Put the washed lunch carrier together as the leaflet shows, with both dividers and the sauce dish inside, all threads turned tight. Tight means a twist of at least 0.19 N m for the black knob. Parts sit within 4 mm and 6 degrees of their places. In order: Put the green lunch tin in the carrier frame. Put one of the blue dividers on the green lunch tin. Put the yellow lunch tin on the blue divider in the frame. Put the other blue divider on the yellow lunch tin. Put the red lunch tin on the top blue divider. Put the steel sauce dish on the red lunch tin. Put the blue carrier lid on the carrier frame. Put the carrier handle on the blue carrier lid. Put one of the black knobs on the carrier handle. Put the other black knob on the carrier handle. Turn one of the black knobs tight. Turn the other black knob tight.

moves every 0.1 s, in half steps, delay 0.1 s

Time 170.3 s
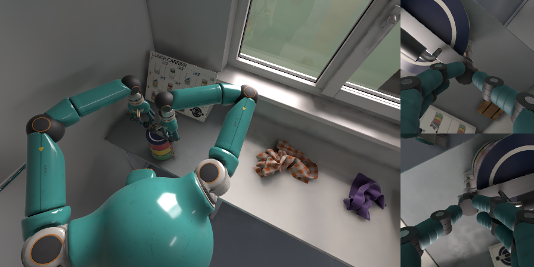C558 R473692368500600500425500566013t500486645i512513646m488519650e547639379 L438693388500600500403500477018t500514646i512489646m488471652e389629333

R500502500498390500500m500494497e500506500 L498502498498388500500m500515496e507482495
R500504502500390500500 L500506498496390499500m500511497
R499502504500388500500 L502504500498388500500e511482495
R500502502498388500500 L502504500500388500500
R498504502498388500500 L500504500498388500500e511482493
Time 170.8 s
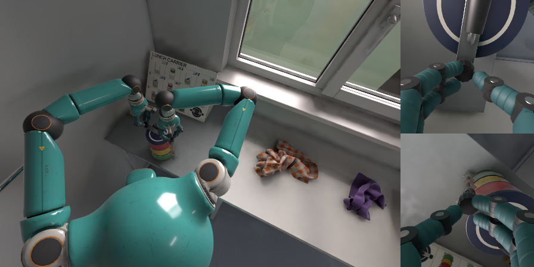C558 R473692368500600500409500458011t500486645i512513646m488514647e546642380 L438693387499600500482500402011t500515646i512487647m488486647e392622331

R498504502500388500500 L500504500498388498500
R498502502500386500500 L502504500498386500500
R498504502500388500500 L502504500498388500500e519480494
R498504502500390500500 L502504502498390500500
R498502500500388500500 L502504502500388500500
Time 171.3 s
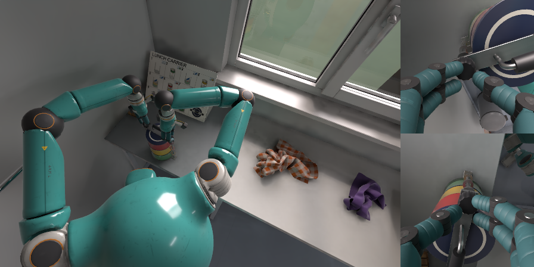C558 R472692369500600500482500402011t500486645i512513646m488514647e545646381 L439692387500600500570500429011t500515646i512487647m488486647e395618330

R498502500498388500500e496510503 L500504502500390500500e521480493
R498502500498388500500 L500502502498388500500i500499500
R498502498500390500500 L500502502498390500500
R498502498500388500500 L499504504498388500500e527482491
R498502500500396500500 L499504504500396500500
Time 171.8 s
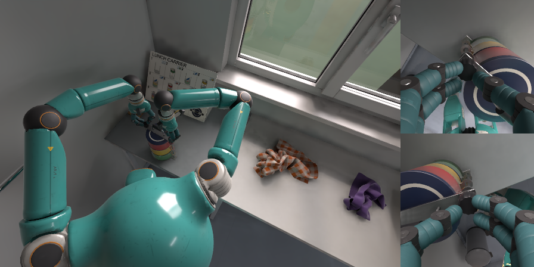C558 R472692368500600500583500444011t500486645i512513646m488514647e544650382 L439693388500600500593500536011t500515646i512487646m488486647e402612328

R500502500500408500500 L498502502500408500500
R500504498500420500500 L498506500498422500500e531484492
R498512498500454500500 L498514500500454500500
R500520500500496500500 L500518500500494500500
R500518502500550500500 L500518498498550500500
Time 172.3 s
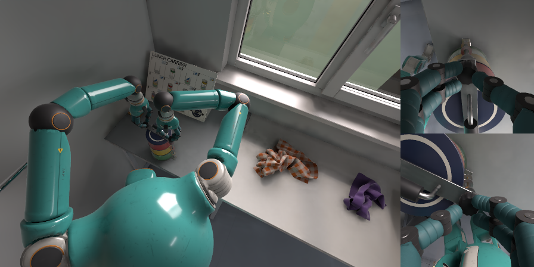C558 R472693368500600501600500494010t500486645i512512646m488513646e543653383 L439693388500600501562499579010t500514645i512487647m488486647e408608326

R498516504498592500500i500501501 L500516498498594502500
R498516504498610502500e508490497 L501516496498612502500
R500516502500614502500i500502502 L501516496498616500500
R500516502500616500500i500502502 L501516494500616500500t500502501m500501499
R499516504500616500500i500503503 L501514494500616502500t500502502
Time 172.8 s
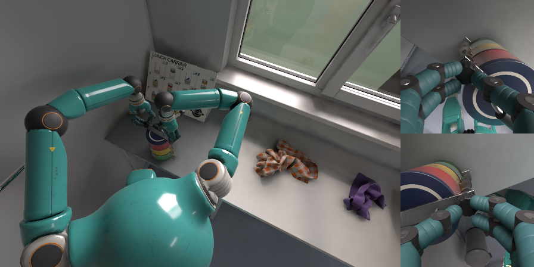C558 R472693368500600500552500415009t500486645i512511645m488512645e544650382 L439694388501600501600499494010t500513644i512486647m488486647e399614329

R499516504502614500500i500504503m500503503 L499514494500614502500t500503502i500501500e481524510
R502516502502614500500 L499514494498616502500m500502500e483522508
R502516502502616500500i500505503m500504503 L497514494498616502500t500504502m500503500e481526510
R502516502500614498500i500506503 L497514496500614502500e481526510
R502516502500616498500i500507504m500505504 L497514496500616502500t500505503i500503500e481526508
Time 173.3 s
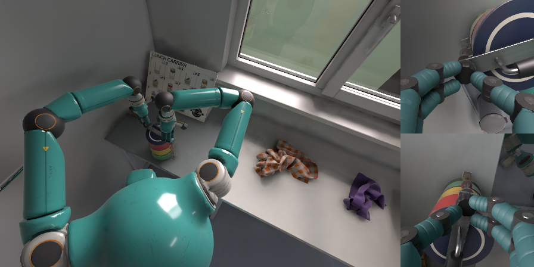C558 R472693368500600500453500412008t500486645i512510645m488511645e545647381 L439694388501600501545500411010t500512645i512485647m488485647e394620331

R504516502500616498500i500508504m500506504 L497514496500616502500m500504499e483526508
R504516501500616498500 L496514498500616502500e485526508
R504516501500614498500i500509504m500507504 L496514498498614502500t500506502i500503499e487526506
R502518498500616498500i500510504 L496514498498616502500t500507502m500505499e487526506
R502518498500616498500m500508504 L496514499500616500500i500504499e487526506
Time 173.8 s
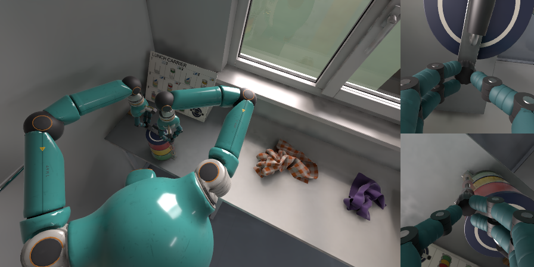C558 R472693368499600500400499498008t500486645i512510646m488511646e546643380 L438694388500600500444500417010t500513645i512486647m488485647e391625332

R502518498498614498500i500511504 L496514499500616500500e487526506
R502518498498614498500i500512504m500509504 L496514499500614502500i500503499m500505499e491524507
R502518498498616498500m500508503 L496514499500616502500t500506503e491524505
R504518499496604498500i500504500m500508503 L496514499500606502500e491522505
R504518501496564498500i500495498 L496514499500564502500i500502499
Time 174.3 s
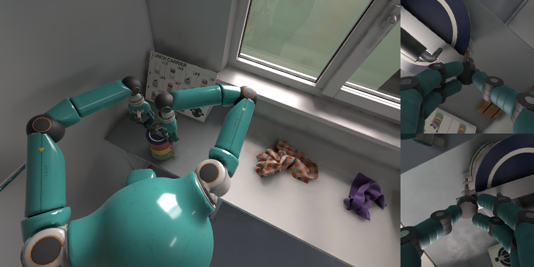C558 R472693367499600501446498584014t500486645i512519649m488514646e547640380 L438694388500600501400500505010t500514646i512488646m488487647e389629333

Ri500494497 L496514499498524502500t500506502
Rm500507504 Li500501500
R506516499496504498500 L496514501498502500500i500499500m500504498
Lm500503498
Li500498500
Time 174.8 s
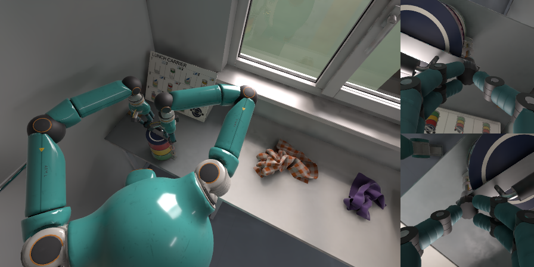C558 R472693367499600501455499589011t500486645i512514646m488514646e546640380 L438694388500600501401500515010t500515646i512488646m488487646e389630333

R506512501t500494500i500506500m500513504 L496508499t500510501i500494501m500498499
R506490501t500490500i500510500m500519503 L496488499t500517501i500486501m500491499
R506472503498490498500m500521503 L498468498498492500500t500518500i500486500m500490499
R502472502500452500500m500507499 L500468498500454500500t500505499i500487500m500491500
R502488500498414500500m500496498 L498486498500418500500t500497499i500496500m500495501e507478493
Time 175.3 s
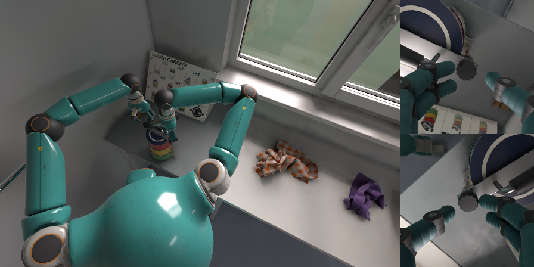C558 R473688368500600501441499581034t500477645i512523646m488532649e546638379 L438689387500600500400500500038t500531646i512475646m488478645e389627333

R500500502498398500500m500492498 L498502500498404500500t500494499i500501500m500498501e509482495
R499502504498394500500 L500504500498400500500
R500504502498394500500e498510504 L502506498498400500500
R500502502500392500500 L500502498498400500500t500499500e509484495
R500502502500392500500 L500502498498400500500t500499500
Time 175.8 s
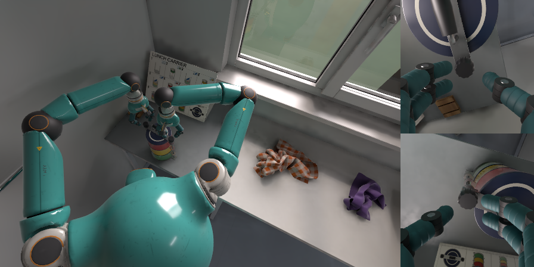C558 R473688368500600500400500495031t500476645i512523646m488524647e546641380 L438689387500600500441500420033t500526645i512476646m488476646e391623331

R500502502500392500500 L502502500498400500500e511484495
R500504502500394500500 L502506500498400500500
R500502502500394500500 L502504502500400500500e511482493
R498502502500392500500 L502502500500400500500
R498502502500394500500 L502506500498410500500
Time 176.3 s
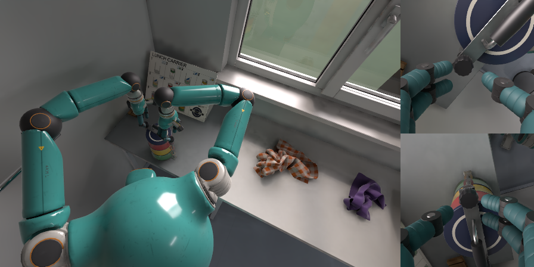C558 R473688369500600501452500412031t500476645i512523646m488524647e545646381 L439689387500600500531500405032t500525645i512476646m488476646e394617330

R498504500498394500500 L500522502498446500500
R496502501500392500500e498494500 L500532502e503508504
R498502502500394500500 L500540500500498500500e501512506
R498504498500404500500e498502502 L502534500e501514506
R498520498498442500500 L502524500e499510504
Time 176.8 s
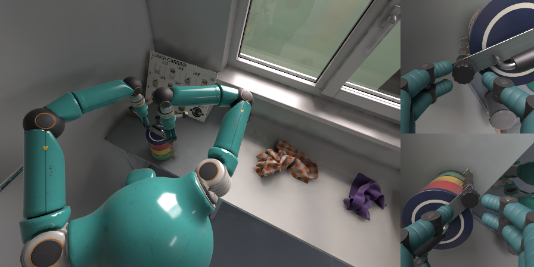C558 R472689368500600500546500411031t500476645i512523646m488524647e544647382 L439697387500600499553500415032t500525645i512476646m488476646e395620331

R498530500500482500500
R498538498
R500536498500500500500
R500522500
hold
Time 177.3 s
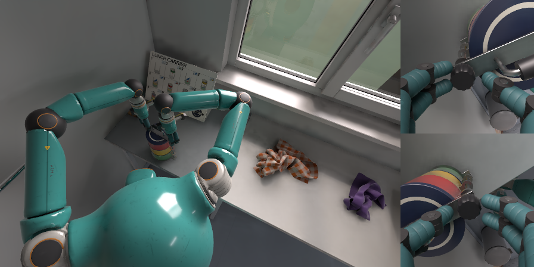C558 R472696368500600500553500415031t500476645i512523646m488524647e544651382 L439697387500600500553500415032t500525645i512476646m488476646e395620331

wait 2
R502498498 L499498504
R502496496 L499498508
R502498496500498500500 L499498508
L499500504
hold
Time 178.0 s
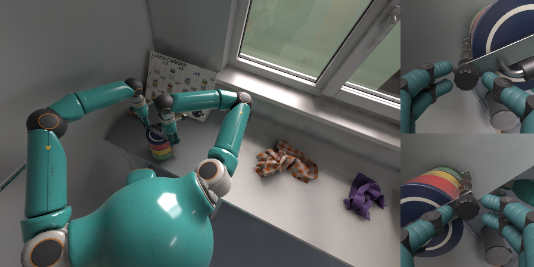C558 R472696368500600500554500416031t500476645i512523646m488524647e545651382 L439697389500600500553500415032t500525645i512476646m488476646e396621331

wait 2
Lt500492500i500509500m500509500
Lt500489500i500511501m500511501
Li500511500m500511500
Lt500489500i500507500m500507500
Lt500485498i500507499m500512498
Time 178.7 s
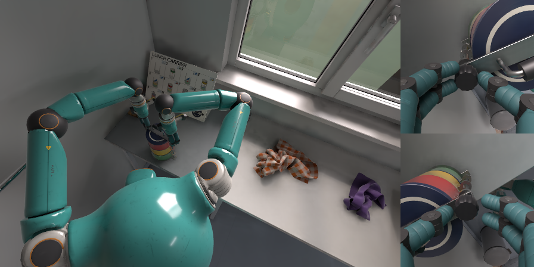C558 R472696368500600500554500416031t500476645i512523646m488524647e545651382 L439697388500600500553500415019t500519647i512484647m488483648e396620331

Lt500481496i500511498m500515497
Lt500478492i500514496m500516495
Lt500476489i500517494m500516495
Lt500476488i500519492
Lt500477488
L498504502502498500500
hold
